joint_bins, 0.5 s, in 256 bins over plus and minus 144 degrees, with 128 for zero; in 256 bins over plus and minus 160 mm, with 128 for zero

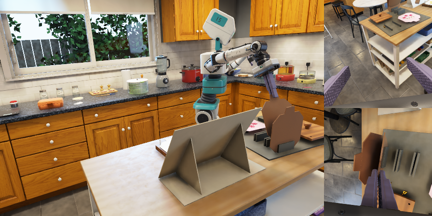R joints -47 108 55 41 87 -77 -78, 444 -801 263, 30 -33 -89, -60 66 -45, 4. L joints 22 62 18 109 120 -93 141, 405 280 313, 27 -82 -50, -95 -30 -3, 128. Torso joints 392. Base. Camera 335 -1977 535, -37 89 -28, 93 37 -6

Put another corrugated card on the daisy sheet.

149 115 131 156 111 107 138 0 128 128 128 128 128 128 128 255 128 128 128 128
